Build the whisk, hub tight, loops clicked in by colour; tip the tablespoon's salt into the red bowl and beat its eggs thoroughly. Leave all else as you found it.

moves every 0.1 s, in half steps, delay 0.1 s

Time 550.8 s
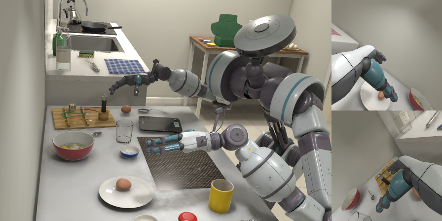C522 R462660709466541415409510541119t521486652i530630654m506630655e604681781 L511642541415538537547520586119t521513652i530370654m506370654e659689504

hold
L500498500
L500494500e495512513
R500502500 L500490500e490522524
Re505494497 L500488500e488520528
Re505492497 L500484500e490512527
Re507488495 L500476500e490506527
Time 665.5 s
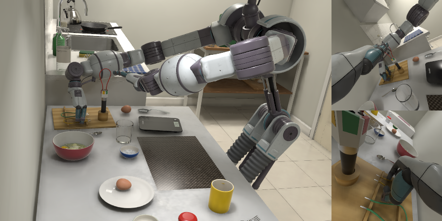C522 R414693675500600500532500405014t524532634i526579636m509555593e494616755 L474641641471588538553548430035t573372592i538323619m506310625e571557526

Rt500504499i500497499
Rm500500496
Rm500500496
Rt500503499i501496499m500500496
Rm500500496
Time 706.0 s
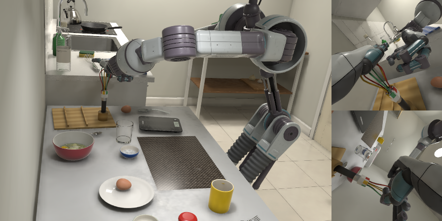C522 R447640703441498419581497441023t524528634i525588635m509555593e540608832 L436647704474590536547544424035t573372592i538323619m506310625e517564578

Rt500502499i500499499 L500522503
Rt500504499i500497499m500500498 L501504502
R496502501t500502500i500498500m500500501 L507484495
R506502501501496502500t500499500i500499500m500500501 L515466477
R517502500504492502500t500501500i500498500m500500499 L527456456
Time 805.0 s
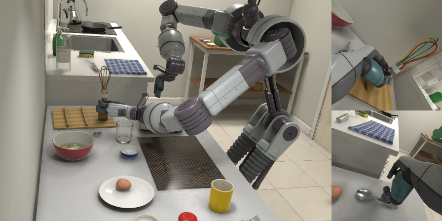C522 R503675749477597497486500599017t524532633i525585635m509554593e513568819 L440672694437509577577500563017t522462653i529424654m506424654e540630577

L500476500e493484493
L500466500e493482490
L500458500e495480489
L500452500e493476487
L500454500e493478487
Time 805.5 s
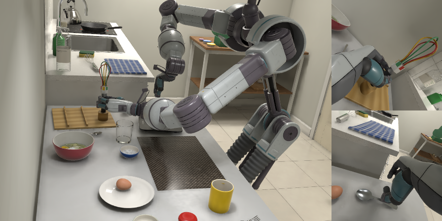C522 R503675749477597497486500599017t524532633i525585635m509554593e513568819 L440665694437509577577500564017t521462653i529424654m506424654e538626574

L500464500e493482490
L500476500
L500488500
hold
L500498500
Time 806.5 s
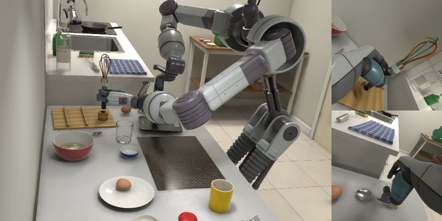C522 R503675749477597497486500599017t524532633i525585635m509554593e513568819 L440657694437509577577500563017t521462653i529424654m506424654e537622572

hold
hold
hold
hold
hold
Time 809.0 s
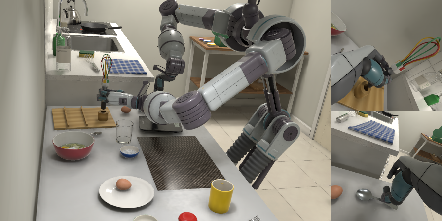C522 R503675749477597497486500599017t524532633i525585635m509554593e513568819 L440657694437509577577500563017t521462653i530425654m506424654e537622572

hold
hold
hold
hold
hold
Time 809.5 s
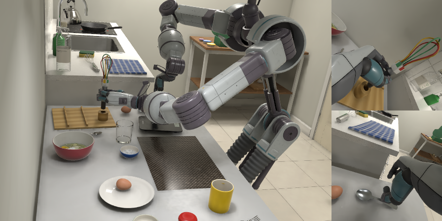C522 R503675749477597497486500599017t524532633i525585635m509554593e513568819 L440657694437509577577500563017t521462653i530425654m506424654e537622572

hold
Lt503476492
hold
hold
hold
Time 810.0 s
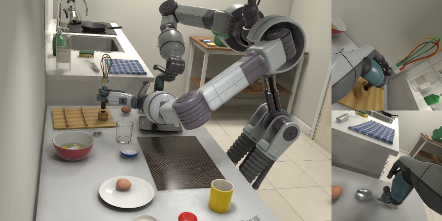C522 R503675749477597497486500599017t524532633i525585635m509554593e513568819 L440657694437509577577500563017t521462653i530425654m506424654e537622572

hold
hold
hold
hold
hold
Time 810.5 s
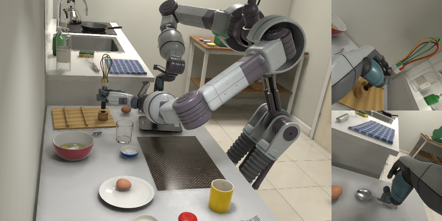C522 R503675749477597497486500599017t524532633i525585635m509554593e513568819 L440657694437509577577500563017t521462653i530425654m506424654e537622572

hold
hold
hold
hold
hold
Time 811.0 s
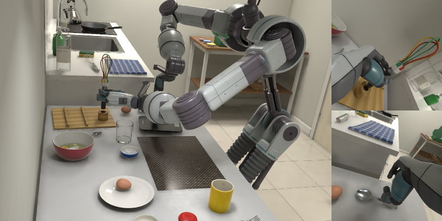C522 R503675749477597497486500599017t524532633i525585635m509554593e513568819 L440657694437509577577500563017t521462653i530425654m506424654e537622572

hold
hold
hold
hold
hold
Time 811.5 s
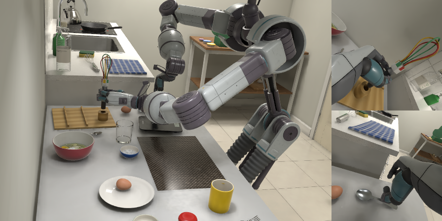C522 R503675749477597497486500599017t524532633i525585635m509554593e513568819 L440657694437509577577500563017t521462653i530425654m506424654e537622572

hold
hold
hold
hold
hold
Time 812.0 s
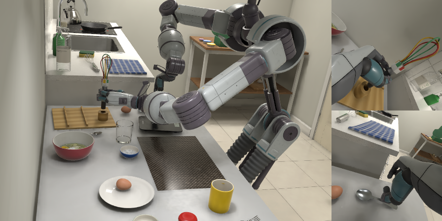C522 R503675749477597497486500599017t524532633i525585635m509554593e513568819 L440657694437509577577500563017t521462653i530425654m506424654e537622572

hold
hold
hold
hold
hold
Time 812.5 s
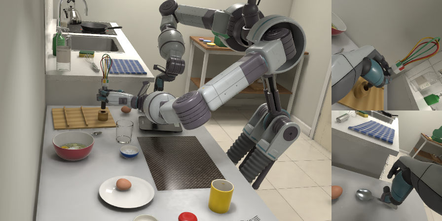C522 R503675749477597497486500599017t524532633i525585635m509554593e513568819 L440657694437509577577500563017t521462653i530425654m506424654e537622572

hold
hold
hold
hold
hold
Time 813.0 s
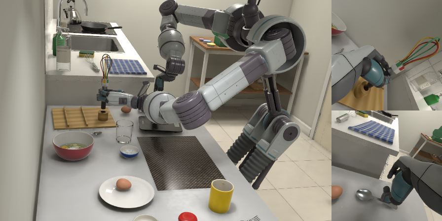C522 R503675749477597497486500599017t524532633i525585635m509554593e513568819 L440657694437509577577500563017t521462653i530425654m506424654e537622572

hold
hold
hold
hold
hold
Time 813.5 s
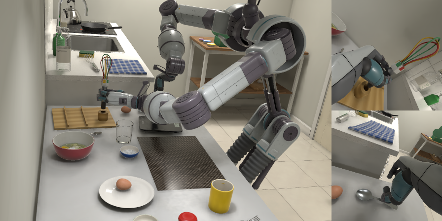C522 R503675749477597497486500599017t524532633i525585635m509554593e513568819 L440657694437509577577500563017t521462653i530425654m506424654e537622572

hold
hold
hold
hold
hold
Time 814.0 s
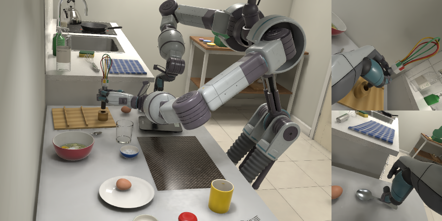C522 R503675749477597497486500599017t524532633i525585635m509554593e513568819 L440657694437509577577500563017t521462653i530425654m506424654e537622572

hold
hold
hold
hold
hold
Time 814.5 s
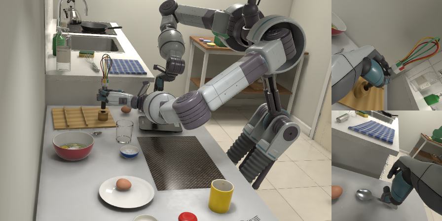C522 R503675749477597497486500599017t524532633i525585635m509554593e513568819 L440657694437509577577500563017t521462653i530425654m506424654e537622572

hold
hold
hold
hold
Lt504475492m501510495
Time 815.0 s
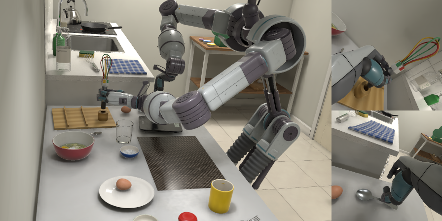C522 R503675749477597497486500599017t524532633i525585635m509554593e513568819 L440657694437509577577500563017t521462653i530425654m506424654e537622572

hold
hold
hold
hold
hold
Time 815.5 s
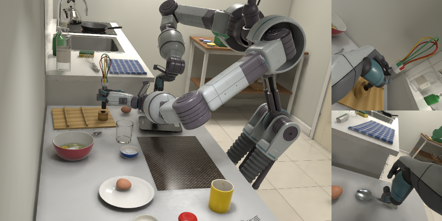C522 R503675749477597497486500599017t524532633i525585635m509554593e513568819 L440657694437509577577500563017t523462653i530425654m506424654e537622572

hold
hold
hold
hold
hold
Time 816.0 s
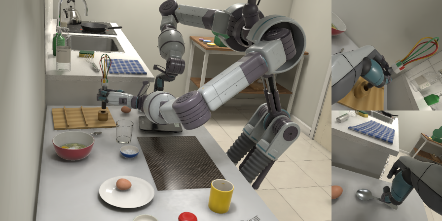C522 R503675749477597497486500599017t524532633i525585635m509554593e513568819 L440657694437509577577500563017t523462653i530425654m506424654e537622572

hold
hold
hold
hold
hold
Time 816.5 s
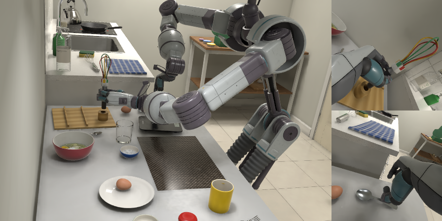C522 R503675749477597497486500599017t524532633i525585635m509554593e513568819 L440657694437509577577500563017t523462653i530425654m506424654e537622572

hold
hold
hold
hold
hold
